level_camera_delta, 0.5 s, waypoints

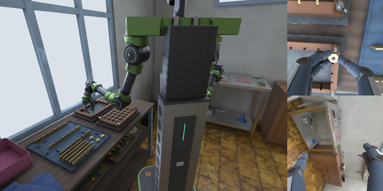R 726 415 1352, 60 28 75, 18 -96 22, 126, tips 0 -75 146, 12 74 147, -12 74 147. L -466 627 1096, 3 100 1, -50 3 -87, 12, tips 0 14 144, 12 -16 146, -12 -15 146. Base. Camera 721, 0 40 92, 100 1 0

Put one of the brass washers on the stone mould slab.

R500500500i500500500m500500500 L508512490501500500488t500487495i500512496m500511496 B500500500
